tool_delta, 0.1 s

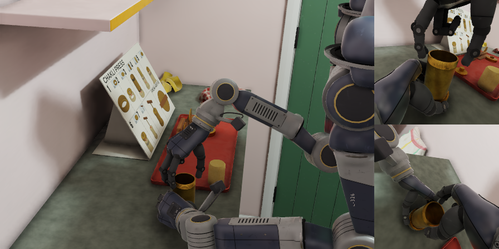R 12 597 925, 0 100 1, -85 0 -52, 64, tips 15 7 124, 24 86 125, 6 86 125, -10 40 66, -21 39 59. L 14 684 928, 26 61 75, 84 24 -49, 58, tips 15 -10 124, 21 -82 126, 4 -83 125, -12 -83 122, -28 -80 109. Base. Camera 1511, 1 44 90, 100 -3 0

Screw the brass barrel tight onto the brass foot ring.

R500501501500501448499t500500500i500500500m500500500r500500500l500500500 L499500501500500500485t499487499i500505500m499502500r500502500l500500500
